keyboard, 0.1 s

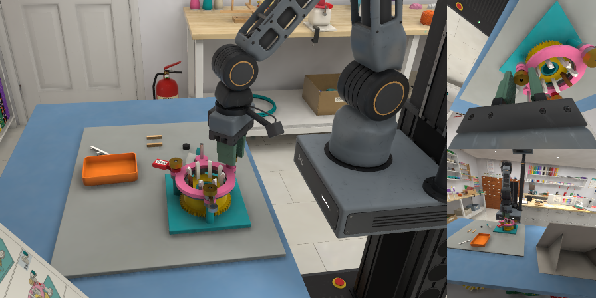R 27 462 747, 0 100 0, -49 0 -87, 27. Base. Camera 573, 1 52 86, 100 -3 0

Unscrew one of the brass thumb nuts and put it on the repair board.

> q12 x27
